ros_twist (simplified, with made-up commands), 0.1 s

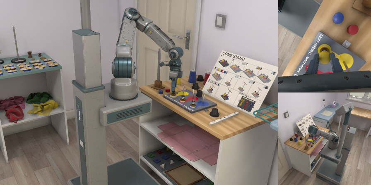R 411 -13 827, 0 1 -100, 79 62 1, 29. Base. Camera -705 -1329 1524, 50 77 -39, 84 -54 1

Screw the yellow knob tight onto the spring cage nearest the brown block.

twist: {linear: {x: 0.000, y: 0.000, z: 0.000}, angular: {x: 0.01, y: 0.00, z: -0.06}}
gripper: {position: 0.041}
cmd_vel: {linear: {x: 0.000, y: 0.000}, angular: {z: 0.00}}
